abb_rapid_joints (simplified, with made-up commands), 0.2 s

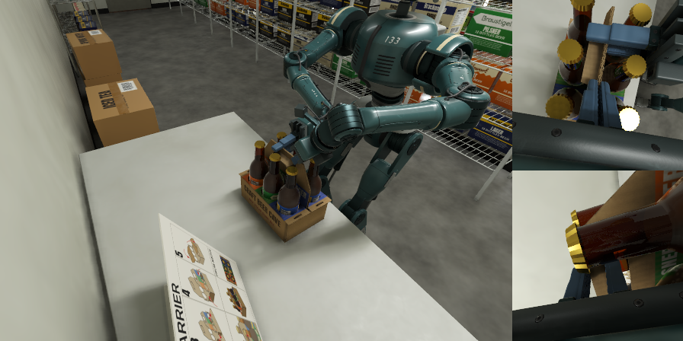R joints 78 -11 -99 67 -2 -74 8, 618 153 1015, 98 8 -17, -17 -2 -99, 18. L joints 94 40 -93 58 -54 78 -71, 600 224 1030, 4 -57 -82, -100 -7 0, 3. Torso joints 401. Base. Camera 1004 686 1507, -39 -65 -65, -86 50 1
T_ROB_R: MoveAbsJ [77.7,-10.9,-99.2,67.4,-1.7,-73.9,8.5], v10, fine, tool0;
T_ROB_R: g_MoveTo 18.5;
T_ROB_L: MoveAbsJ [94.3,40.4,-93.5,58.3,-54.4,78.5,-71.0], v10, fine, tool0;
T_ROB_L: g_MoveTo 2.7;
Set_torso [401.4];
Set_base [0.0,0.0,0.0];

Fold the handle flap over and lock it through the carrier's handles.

T_ROB_R: MoveAbsJ [76.4,-11.5,-102.8,66.6,-11.1,-75.9,14.5], v80, fine, tool0;
T_ROB_R: g_MoveTo 0.4;
T_ROB_L: MoveAbsJ [94.3,40.6,-93.4,58.4,-54.6,78.0,-71.1], v10, fine, tool0;
T_ROB_L: g_MoveTo 0.3;
Set_base [0.0,-0.1,0.0];
